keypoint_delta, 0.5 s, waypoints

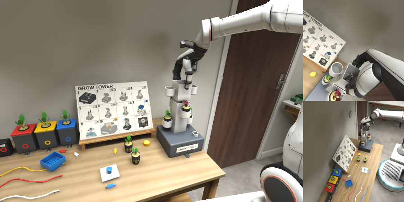R 170 244 819, 0 100 1, -33 -1 94, 70, tips 21 21 177, 33 112 178, 9 112 178, -14 60 79, -31 59 72. Base. Camera 616, 1 39 92, 100 -3 0

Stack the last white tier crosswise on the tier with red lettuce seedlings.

R499513500497500515506501486t501526496i499486498m499486497r500500500l501500500 B500500500
